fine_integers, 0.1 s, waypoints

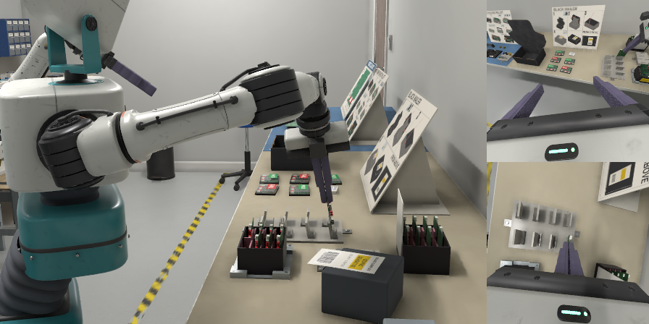R 575 -28 101, 27 22 -94, 89 -42 16, 1. L 264 387 316, 79 -5 -61, -6 -100 0, 128. Base. Camera 16 -1184 474, 30 93 -22, 95 -31 -2
57545,-2834,10110,-25602,-16706,-5382,136,26435,38656,31635,27971,-810,13676,12800,0,0,0

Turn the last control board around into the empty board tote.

56595,-2522,14110,-25580,-16717,-5454,0,26491,38665,31641,27971,-803,13675,12800,-10,2,-2
